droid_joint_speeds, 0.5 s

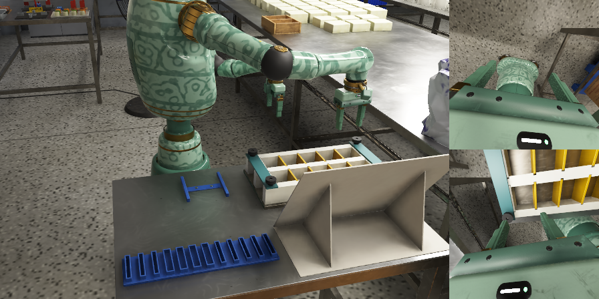R joints 72 61 -72 80 -132 103 69, 500 -446 960, 1 0 -100, -99 -11 -1, 66. L joints 28 -6 -38 87 63 -138 94, 412 13 836, 0 0 -100, 0 -100 0, 110. Torso joints 378. Base. Camera -201 -1587 1545, 21 86 -47, 97 -24 1

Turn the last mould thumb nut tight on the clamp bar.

[-0.18, 0.75, 0.11, 0.76, 0.24, -0.09, 0.09, 0.40, 0.00, 0.00, 0.00, 0.00, 0.00, 0.00, 0.00, 0.00, 0.000, 0.000, 0.000, 0.000]
